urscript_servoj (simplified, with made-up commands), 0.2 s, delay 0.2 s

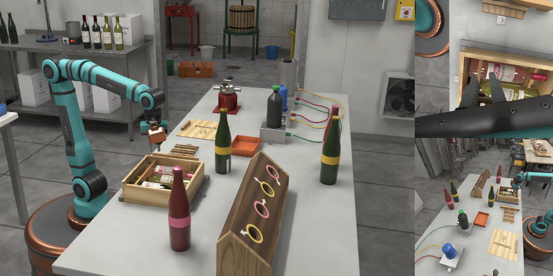R joints 16 -15 116 0 80 52, 480 -125 147, 0 -1 -100, 93 38 0, 21. Base. Camera 1142 -1710 938, -24 88 -40, 97 26 0
servoj([0.2872, -0.2653, 2.0165, -0.0051, 1.3887, 0.8989])
rq_move(206)
set_base([0.000, 0.000, 0.0000])

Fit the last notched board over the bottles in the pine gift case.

servoj([0.1105, -0.2918, 2.0582, 0.0044, 1.3704, 0.5205])
rq_move(185)
set_base([0.000, 0.000, 0.0002])
